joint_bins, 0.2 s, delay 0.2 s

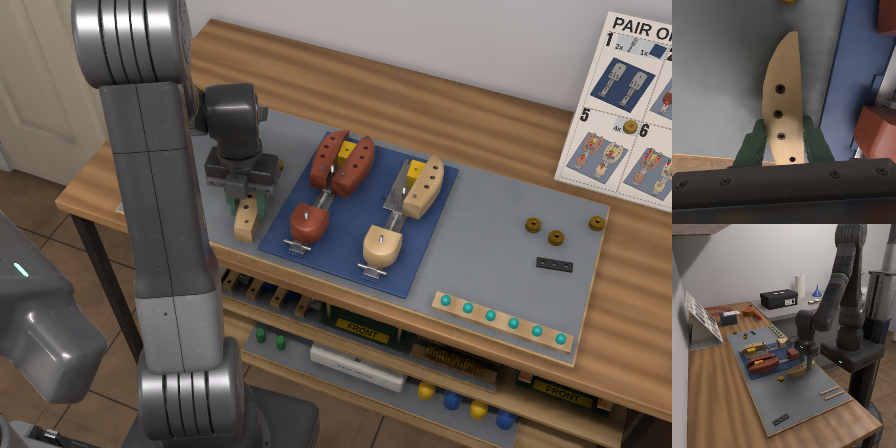R joints -22 30 106 0 43 17, 443 85 39, 0 0 -100, 9 -100 0, 37. Torso joints 453. Base. Camera -282 -285 993, 60 18 -78, 28 -96 0

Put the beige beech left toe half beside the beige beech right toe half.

135 119 121 128 144 123 64 128 128 128 128
